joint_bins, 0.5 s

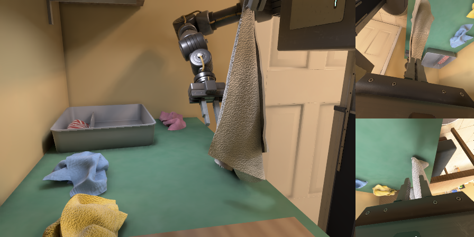R joints 76 32 -109 118 -31 -13 70, 397 -29 116, -1 64 -77, -100 -2 0, 24. L joints 111 58 -86 135 -60 27 94, 388 189 397, 1 -57 -82, 100 2 0, 3. Torso joints 784. Base. Camera 617 674 301, -16 -96 -24, -99 16 0

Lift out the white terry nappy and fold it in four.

128 128 128 128 128 128 128 55 128 128 128 128 128 128 128 11 128 128 128 128
